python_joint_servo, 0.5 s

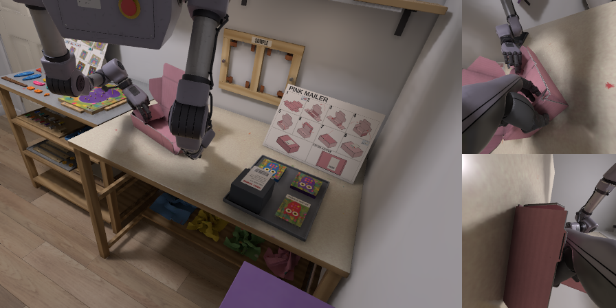R joints -37 -4 84 -67 32 -23, 279 -146 39, 84 -15 -52, 19 98 3, 0, tips 11 39 123, 21 50 125, 5 51 125, -12 43 56, -28 40 51. L joints 7 3 72 -140 90 42, 396 93 50, 27 -15 -95, 60 80 5, 44, tips 20 -36 124, 25 -96 125, 5 -94 124, -11 -40 66, -27 -38 59. Torso joints 692. Base. Camera -766 -271 676, 82 -6 -56, 1 -99 12
right.servo_j([-0.643, -0.072, 1.469, -1.170, 0.551, -0.401])
right.gripper.move(0.000)
right.move_thumb(0.011, 0.039, 0.123)
right.move_index(0.021, 0.050, 0.125)
right.move_middle(0.005, 0.051, 0.125)
right.move_ring(-0.012, 0.043, 0.056)
right.move_little(-0.028, 0.040, 0.051)
left.servo_j([0.116, 0.051, 1.259, -2.446, 1.566, 0.735])
left.gripper.move(0.044)
left.move_thumb(0.020, -0.036, 0.124)
left.move_index(0.025, -0.096, 0.125)
left.move_middle(0.005, -0.094, 0.124)
left.move_ring(-0.011, -0.040, 0.066)
left.move_little(-0.027, -0.038, 0.059)
torso.move(0.692)
base.move(0.000, 0.000, 0.000)

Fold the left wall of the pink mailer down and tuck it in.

right.servo_j([-0.643, -0.073, 1.465, -1.171, 0.546, -0.400])
right.move_thumb(0.020, 0.074, 0.104)
right.move_index(0.019, 0.030, 0.116)
right.move_middle(0.005, 0.036, 0.117)
left.servo_j([0.113, 0.062, 1.220, -2.416, 1.525, 0.696])
left.gripper.move(0.030)
left.move_thumb(0.015, -0.035, 0.123)
left.move_index(0.024, -0.089, 0.126)
left.move_middle(0.005, -0.090, 0.125)
left.move_ring(-0.011, -0.041, 0.066)
torso.move(0.691)
